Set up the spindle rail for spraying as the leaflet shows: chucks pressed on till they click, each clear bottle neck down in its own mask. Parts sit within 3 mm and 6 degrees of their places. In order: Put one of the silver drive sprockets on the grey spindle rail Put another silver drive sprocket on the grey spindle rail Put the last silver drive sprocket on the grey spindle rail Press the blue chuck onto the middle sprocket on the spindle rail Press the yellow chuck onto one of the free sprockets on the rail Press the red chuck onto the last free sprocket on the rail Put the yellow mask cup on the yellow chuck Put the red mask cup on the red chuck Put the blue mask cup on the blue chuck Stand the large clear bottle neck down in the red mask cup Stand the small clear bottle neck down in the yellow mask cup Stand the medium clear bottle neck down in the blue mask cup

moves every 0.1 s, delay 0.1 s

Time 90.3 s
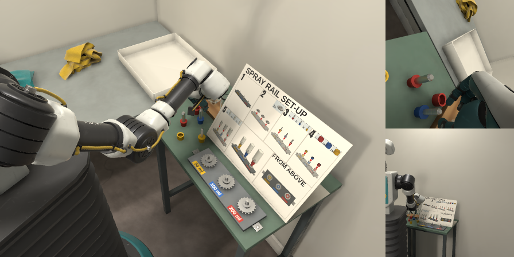C547 R508694460525593526427500569011t515528624i516564625m507543573r490540565l478539559e463642375

R499522499t500498501
R499517500
R499510500
hold
hold
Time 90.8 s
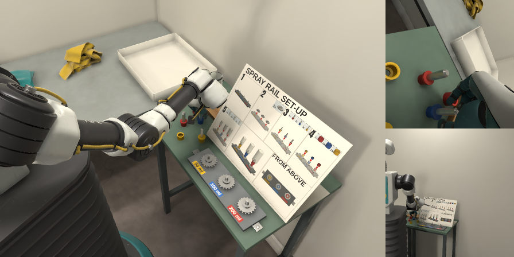C547 R508702460524593526427500569014t515526625i515567625m507543575r490540567l478539560e464641376

hold
R498498499t500507500i500496501
hold
Rt500506500i501495500
Rt500506500i501493500
Rt500505500i501493500
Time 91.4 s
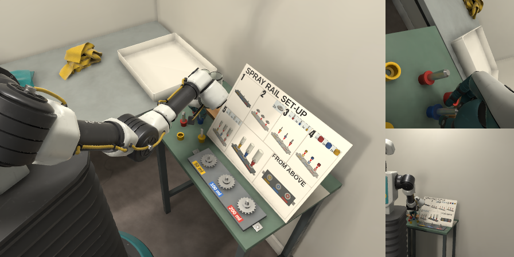C547 R508702460525593526427500569006t515532625i515563626m507543575r490540567l478539560e464641376

Rt500506500i501494500
Rt500502499i500497499
Rt501508497i501492497m500500498r500500498l501500499
Rt501514495i502486495m500500497r500500497l501500497
R498496500t502517494i503483494m500500497
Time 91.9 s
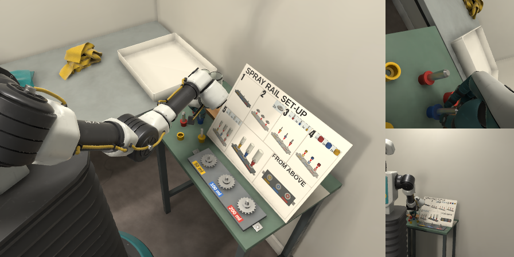C547 R508702460525593526427500569001t515535625i516558626m507543574r490540566l478539560e464641376

R499490499m500500497r500500497l501500497
R499482497m500500497r500500497l501500497
R503472490500502500500m500500497r500500497
R507465481500504500500m500500497r500500497l500500498
R512463469500506500500m500500497r500500497l500500498
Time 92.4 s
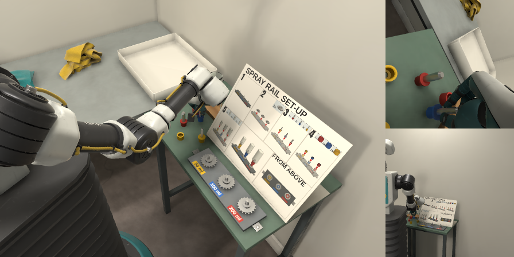C547 R508697459525593526428500569000t515536624i516558626m507544569r490540561l479539555e463643374

R515466460500508500500
R518473452499510500500m500500497r500501498l500501498
R519481448499510500500
R519490445500510500500
R518496445500511500500m500501498r499501499l500501499
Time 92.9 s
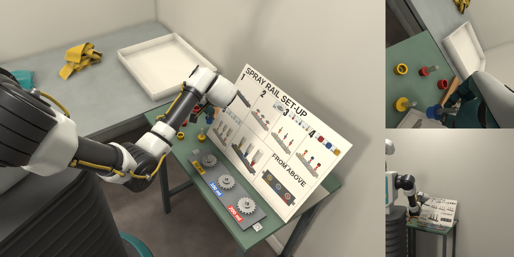C547 R516683440528593522438500578000t515536624i516557626m507544565r490540558l479540552e465652358

R516501443500511500500
R514503443500511500500
R511505441500511500500r500501499l500501499
R509505442500512501500
R508505444500512500500
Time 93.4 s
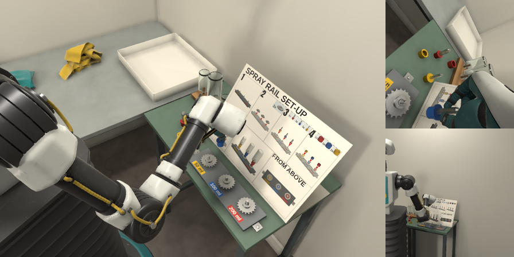C547 R524684413532593517452500588000t515536624i516557626m507545563r490541557l478542551e470656328

R507505448500511500500
R505504457500509500500
R503502469500506500500
R502501484
R501500494499501500500
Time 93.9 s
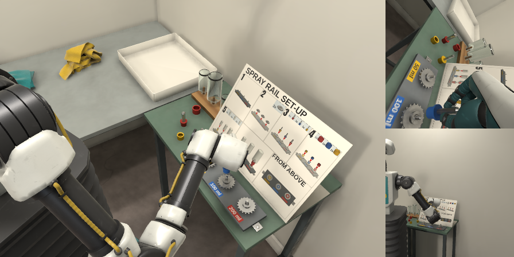C547 R527686390534593512467499594000t515536624i516557626m507545563r490542556l478542551e475647298

hold
hold
hold
hold
R499499501
R499500501
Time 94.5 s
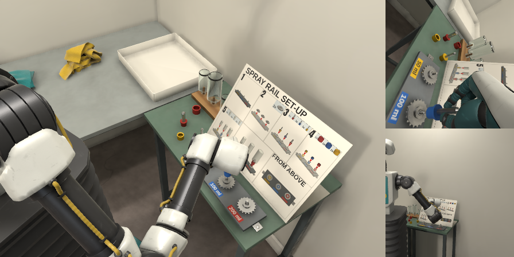C547 R527687389534593511468500595000t515536624i516557626m507545563r490542556l478542551e476645296

hold
hold
hold
R499501500502500500500
R499504499504500500500
R500506497506500500500
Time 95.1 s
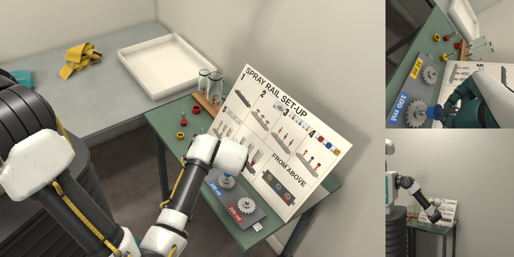C547 R527688389534593513468499595000t515536624i516557626m507545563r490542556l478542551e476646296

R500506497506500500500
R500506499
R499506501
R499507502
R499507501
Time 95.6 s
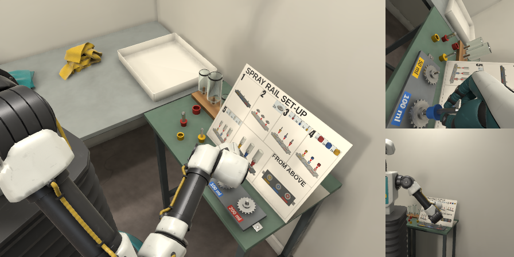C547 R527691388534592518468493594000t515536624i516557626m507545563r490542556l478542551e475644293

R499508501
R499507501
R499506501
R499505500
R499505500
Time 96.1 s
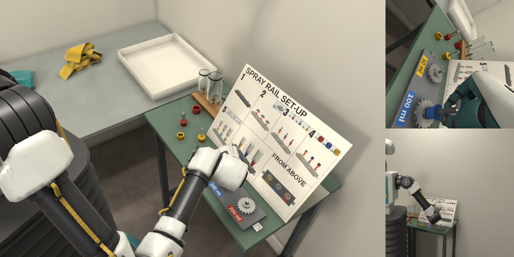C547 R528694388534592518468493594000t515537624i516557626m507545563r490542556l478542551e473646294

Rt504516495r500501499
R499504501
hold
R499501501
R499498500
R499497501
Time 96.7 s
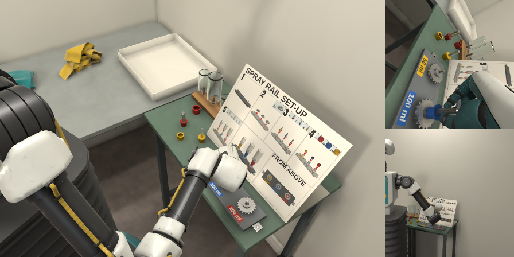C547 R527695388534592519468493594000t515536625i516557626m507545563r490543556l478542551e473646294

R499496501
Rt503514495i502487495
Rt502510497i501491497m500500499
Rt502511496i501490496
Rt502513496i501488496
Rt502515495i502486495
Rt501508498i501493498
R499498501t500499500i501500500
R499499501t500498500i500502500
Rt500496500i499504500
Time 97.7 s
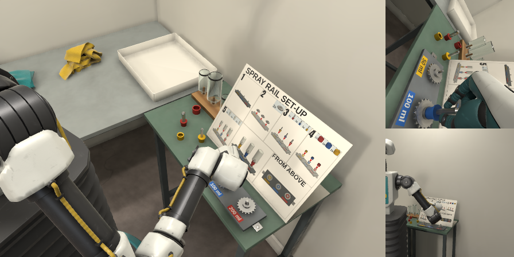C547 R527694388534592518468493594002t516534625i517558626m507545562r490543556l478542551e473646294

Rt500492499i499509499m500500502r500499502l500499501
Rm500499504r500498506l501497503
R499495500t499496500i499505500m500497506r500499504l500499504
R499486500m500499507r500499503l501498504
R499476500m500499504r500499505l501499505
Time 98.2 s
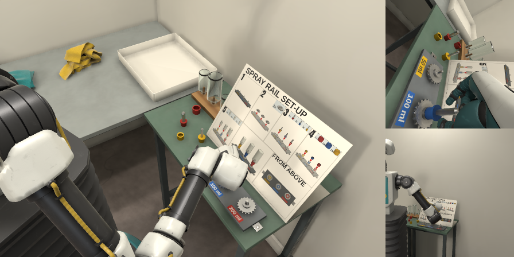C547 R527693388534592518468493594013t515526624i515567625m507542567r490541560l478540554e473646294

R499470501t500501500i500499500
R497470508499498500500m499500502r500500504l500500503
R493475518499496500500
R488483532498493500500m500500502r500500501l500500501
R484492544498490500500m500501502
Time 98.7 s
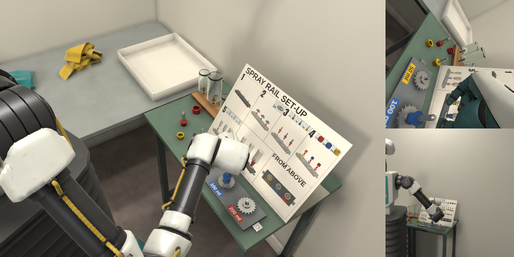C547 R526682392533592519465494594012t515527625i515567626m506542572r490540565l479539559e478642293

R482500552497488500500
R482507554497486500500
R481512554497486500500m500501501
R481514553498487500500
R479514551498488500500
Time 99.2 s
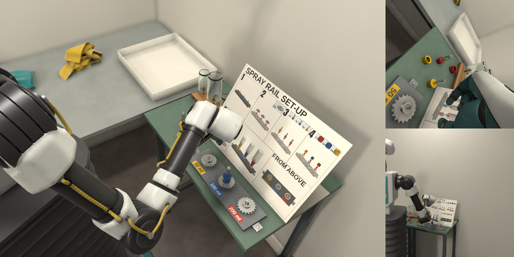C547 R518684416529593521447497585013t515527625i515567626m506543573r490540566l479539559e469656326

R478513548497488500500m500500501
R478512541498490500500
R482510532499493500500
R488506519
R494502509
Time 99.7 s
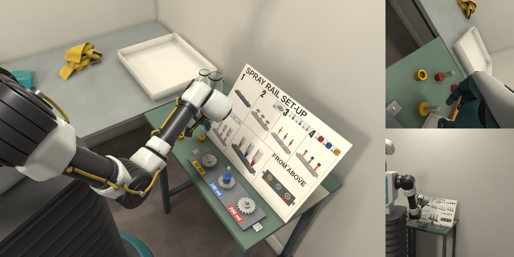C547 R509691435525594522434500575013t515527625i515567626m506543574r490540566l479539559e461655352

R498499502500500499500
hold
hold
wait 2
R499506499
R499515499
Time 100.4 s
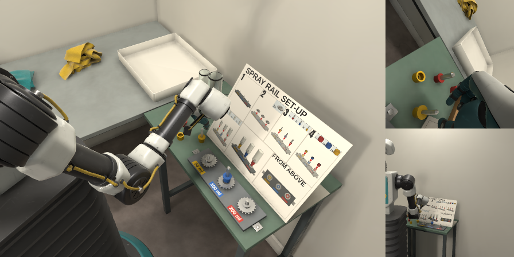C547 R509691437526594522434500575013t515527625i515567626m506543574r490540566l479539559e460655355

R499523499
R498524500
R498520500
R498514500500500500500
R499506500
